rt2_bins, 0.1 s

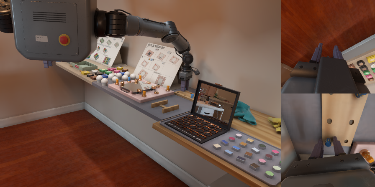R 501 -647 29, 0 0 -100, -82 58 0, 34. L 480 270 141, 0 0 -100, 99 -12 0, 38. Base. Camera -1100 -422 543, 94 4 -33, 6 -100 5

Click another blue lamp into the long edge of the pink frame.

0 128 128 128 128 128 128 255 128 128 128 128 128 128 152 128 128 128
